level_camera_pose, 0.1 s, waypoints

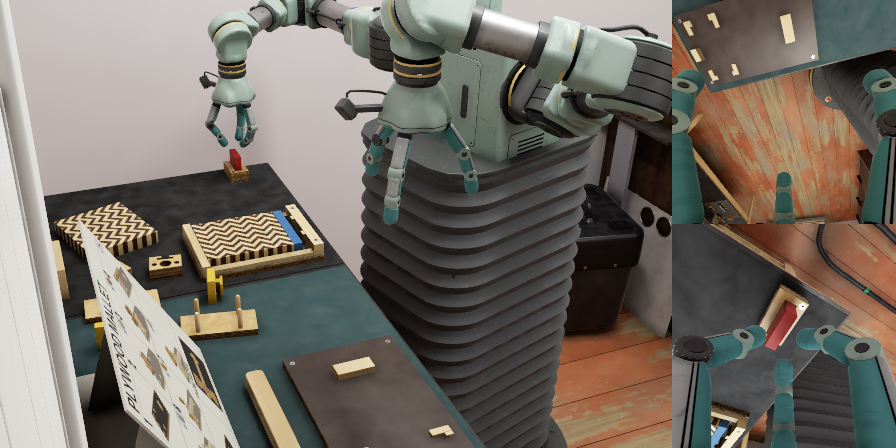R -219 723 1743, 0 100 0, 93 0 36, 31, tips 0 -27 145, 19 11 144, -19 11 144. L 103 489 1015, 0 100 0, -61 0 80, 142, tips 0 82 147, 71 -41 147, -71 -41 147. Base. Camera 812, 0 47 88, 100 0 0
R445681686500600500593500536031t500500500i500500500m500500500 L526622504500600500439500580142t500500500i500500500m500500500 B500500500

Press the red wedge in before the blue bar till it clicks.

R445681686500600500593500537041t500498501i506503502m494503502
